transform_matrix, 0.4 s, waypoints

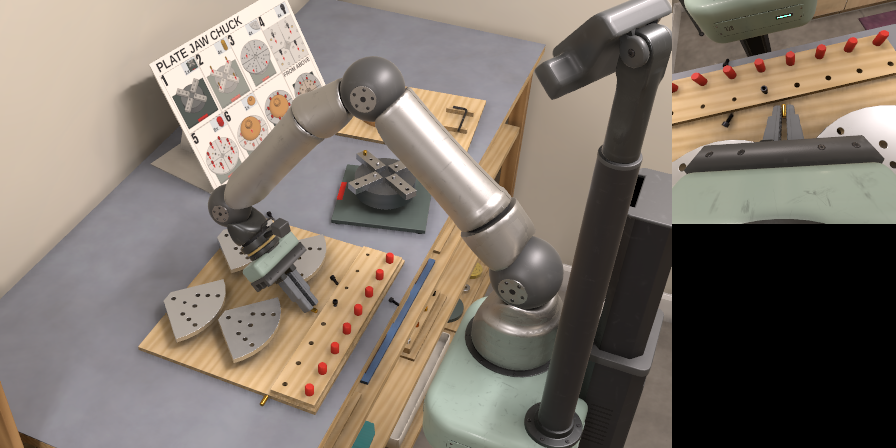R 402 61 24, -72 11 -68, 15 99 0, 7. Base. Camera -130 1112 1205, 32 -70 -65, -91 -42 0
matrix: -0.673 0.152 -0.724 0.402 0.106 0.988 0.109 0.061 0.732 -0.003 -0.681 0.024; gripper: 0.007
base: 0.000 0.000 0.000

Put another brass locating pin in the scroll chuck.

matrix: -0.689 0.148 -0.710 0.401 0.106 0.989 0.103 0.058 0.717 -0.004 -0.697 0.040; gripper: 0.000
